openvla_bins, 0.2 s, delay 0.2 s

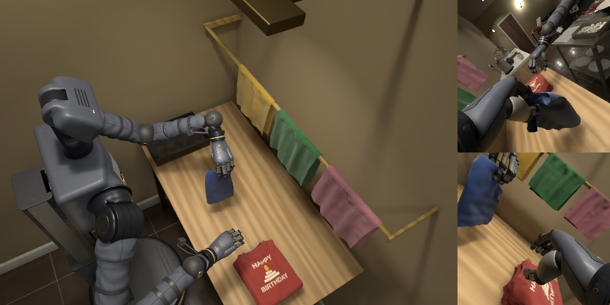R 5 340 1297, 33 25 91, 65 -76 -3, 44, tips 15 17 124, 21 76 125, 4 76 125, -13 76 122, -28 79 110. L -37 85 1381, 3 77 63, -29 -60 75, 0, tips 18 -43 123, 21 -58 126, 4 -57 125, -12 -52 122, -28 -54 109. Base. Camera 2248, 4 -59 -81

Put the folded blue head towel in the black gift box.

128 128 128 128 128 128 117 128 128 128 128 128 128 128 128 128 128 128 128 128 128 128 125 118 134 128 115 109 0 128 128 128 128 128 128 128 128 128 128 128 128 128 128 128 128 128 128
